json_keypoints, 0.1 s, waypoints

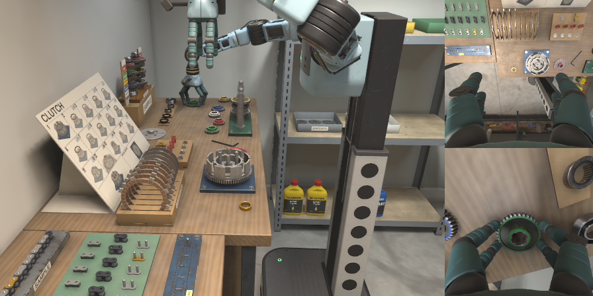R 549 -425 15, 0 0 -100, 94 -35 0, 59, tips 20 -37 130, 19 38 131, -19 38 131, -19 -37 131. L 403 380 386, 0 0 -100, 0 -100 0, 112, tips 19 66 131, 19 -66 131, -19 -66 131, -19 66 131. Base. Camera 304 1255 561, 6 -91 -42, -100 -7 0
{"right": {"points": [548.5, -424.9, 134.5, 511.8, -411.2, 14.5, 585.6, -439.1, 14.6], "thumb": [19.7, -36.7, 130.4], "index": [18.6, 38.4, 131.1], "middle": [-18.6, 38.4, 130.9], "ring": [-18.6, -37.3, 130.8]}, "left": {"points": [403.4, 380.2, 506.5, 403.3, 314.4, 386.5, 403.2, 446.1, 386.5], "thumb": [18.6, 66.1, 131.0], "index": [18.6, -66.1, 131.1], "middle": [-18.6, -66.1, 131.1], "ring": [-18.6, 66.1, 131.0]}, "base": [0.0, 0.0, 0.000]}

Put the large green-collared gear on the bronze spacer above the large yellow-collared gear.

{"right": {"points": [548.9, -425.2, 139.5, 518.9, -413.8, 19.5, 578.7, -436.5, 19.5], "thumb": [18.2, -3.5, 120.4], "index": [18.6, -14.6, 107.1], "middle": [-18.6, -15.7, 105.9], "ring": [-18.6, 14.7, 106.8]}, "left": {"points": [403.0, 380.2, 506.6, 402.9, 314.4, 386.5, 402.8, 446.1, 386.6]}, "base": [-0.1, -0.3, 0.000]}
